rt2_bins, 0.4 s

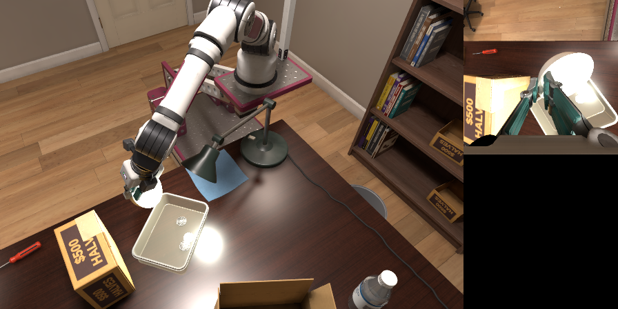R 621 -608 920, -29 -32 -90, -11 95 -30, 9. Camera 1156 -636 1640, -54 34 -77, 53 85 0

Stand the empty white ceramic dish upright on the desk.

0 95 161 116 170 91 116 255
